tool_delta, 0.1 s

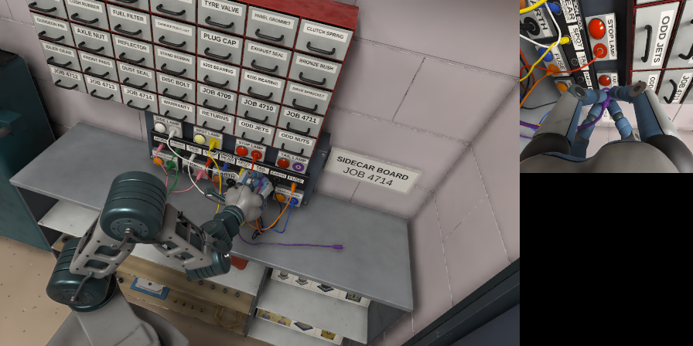R 102 696 665, 44 14 89, 73 -63 -26, 6, tips 0 -12 156, 20 0 158, 0 13 157, -21 0 157. Base. Camera 1644, 10 70 71, 99 -14 0

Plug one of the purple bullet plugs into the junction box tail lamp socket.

R461465509508500492494t500528481i500500500m500458465r500500500 B500500500
